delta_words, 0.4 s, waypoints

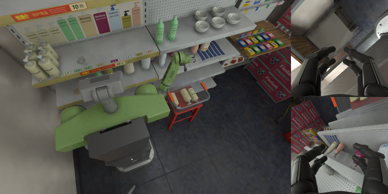R 350 854 795, 52 68 51, -83 54 12, 71, tips 18 -43 147, 18 43 147, -18 43 147, -18 -43 147. L -351 1411 90, 20 19 -96, 65 71 27, 20, tips 18 18 146, 18 -18 147, -18 -18 147, -18 18 147. Base. Camera 1863, 0 88 47, 100 0 0

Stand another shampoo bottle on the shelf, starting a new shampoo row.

R right 67 down 124 near 67 tipnear 19 ccw 7 tipleft 5 open 1t500500500i500500500m500500500r500500500 L right 0 tipaway 0 close 1t500500500i500501500m500500500r500500500 B500500500
